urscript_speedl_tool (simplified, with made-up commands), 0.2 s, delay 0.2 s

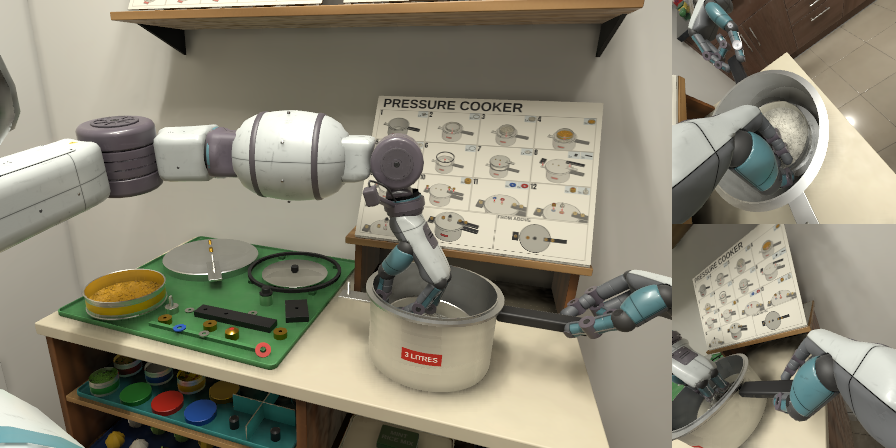R 359 345 590, -78 57 27, 33 0 95, 11, tips 22 37 153, 23 81 154, 9 55 78. L 104 382 681, -39 91 13, -86 -41 30, 8, tips 21 -38 153, 30 -63 152, 5 -69 154. Base. Camera 455, 0 32 95, 100 -1 0

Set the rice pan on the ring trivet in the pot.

right: speedl(in_tool([0.000, 0.000, 0.000, 0.00, 0.00, 0.00]), a=5)
right: rq_move(255)
right: set_thumb([0.000, 0.000, 0.000])
right: set_index([0.000, 0.000, 0.000])
right: set_middle([0.000, 0.000, 0.000])
left: speedl(in_tool([-0.003, 0.051, -0.165, 0.62, 0.01, 0.01]), a=5)
left: rq_move(220)
left: set_thumb([0.000, -0.009, 0.003])
left: set_index([0.000, -0.008, 0.003])
left: set_middle([0.000, 0.000, 0.000])
set_base([0.000, 0.000, 0.00])
